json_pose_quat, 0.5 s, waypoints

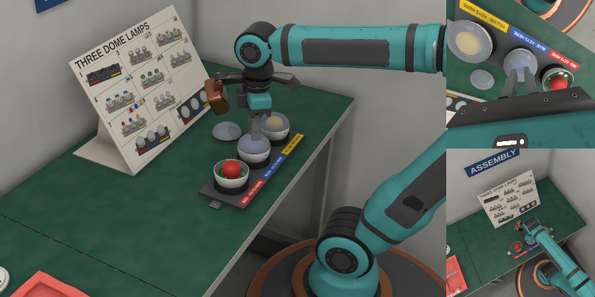R 295 108 893, 0 0 -100, -86 51 0, 15. Camera -503 890 1612, 63 -54 -57, -65 -76 0
{"arm": {"position": [0.295, 0.108, 0.893], "rotation": [0.001, -0.493, 0.870, 0.000], "gripper": 0.015}}

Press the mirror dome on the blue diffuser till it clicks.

{"arm": {"position": [0.296, 0.108, 0.893], "rotation": [-0.001, -0.493, 0.870, -0.001]}}
